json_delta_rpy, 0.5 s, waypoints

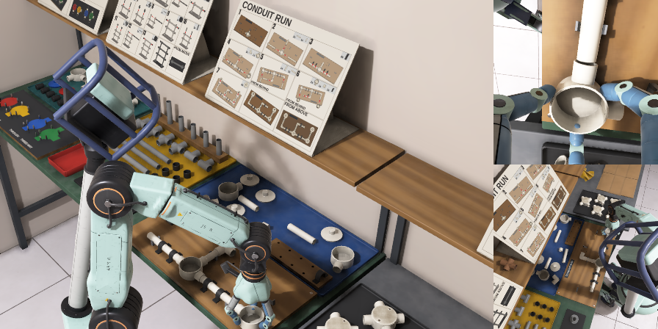R 306 -109 37, -5 -1 -100, 100 -1 -5, 56, tips 0 -34 146, 33 20 145, -31 19 145. Base. Camera -88 -1115 1294, 29 76 -58, 93 -36 0

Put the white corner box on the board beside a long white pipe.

{"arm": {"position": {"x": -2.6, "y": 5.8, "z": 0.1}, "rotation": {"roll": -0.1, "pitch": 0.2, "yaw": 0.1}, "grip": 0.29, "thumb": {"thumb_x": 1.0, "thumb_y": 22.5, "thumb_z": -8.9}, "index": {"index_x": -41.3, "index_y": -21.4, "index_z": -24.5}, "middle": {"middle_x": 39.0, "middle_y": -13.1, "middle_z": -19.0}}, "base": {"forward": 0.0, "left": -0.1, "turn_left": 0.0}}
